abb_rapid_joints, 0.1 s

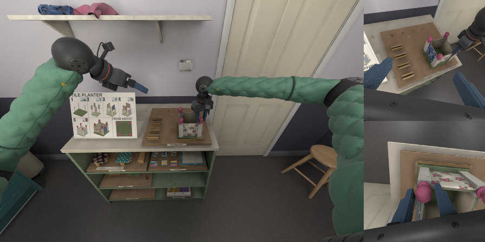R joints 96 53 -99 113 -89 85 -129, 719 -243 169, 0 0 -100, -15 99 0, 35. L joints 64 39 -38 130 -112 88 30, 676 76 411, 53 -53 -66, -69 -72 2, 110. Torso joints 698. Base. Camera 149 -18 621, 78 -15 -61, -19 -98 0
T_ROB_R: MoveAbsJ [95.8,53.0,-98.7,112.9,-88.9,84.5,-129.2], vmax, fine, tool0;
T_ROB_R: g_MoveTo 35.4;
T_ROB_L: MoveAbsJ [63.9,38.5,-37.5,129.7,-112.3,88.5,30.2], vmax, fine, tool0;
T_ROB_L: g_MoveTo 110.0;
Set_torso [698.1];
Set_base [0.0,0.0,0.0];

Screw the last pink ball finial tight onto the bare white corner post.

T_ROB_R: MoveAbsJ [95.8,53.0,-98.7,113.0,-89.0,84.6,-129.5], vmax, fine, tool0;
